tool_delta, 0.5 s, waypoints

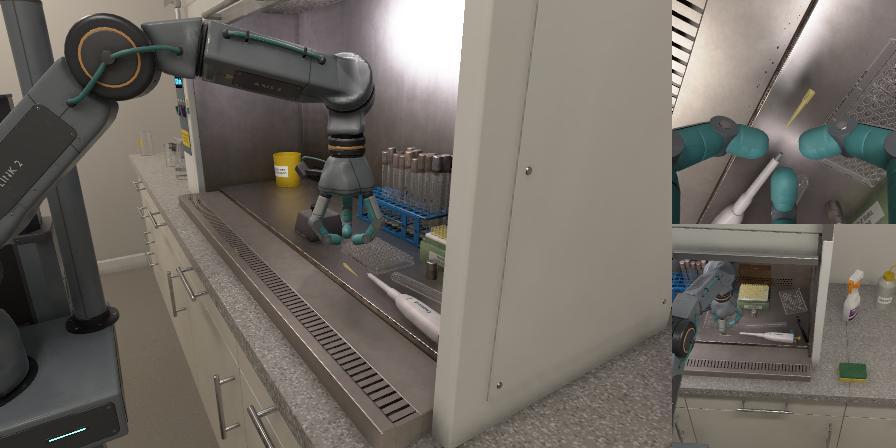R 15 263 673, 0 100 0, 88 0 47, 23, tips 0 -20 133, 17 10 132, -17 10 132. Camera 323, 0 32 95, 100 1 0

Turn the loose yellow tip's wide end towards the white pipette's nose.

R514513558500501501501i501500500m499500500
